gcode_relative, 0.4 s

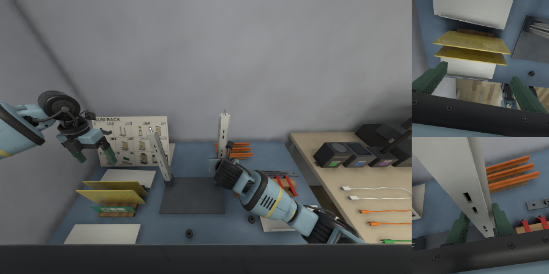R 504 -68 201, 75 0 -66, -1 -100 0, 40. L 423 389 310, -12 -1 -99, -8 -100 2, 110. Base. Head 0 43. Camera 121 0 708, 73 0 -69, 0 -100 0

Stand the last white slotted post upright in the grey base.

T1 G91 G1 X-9.7 Y0.3 Z-2.2 A0.3 B-4.2 C0.1 S0.0
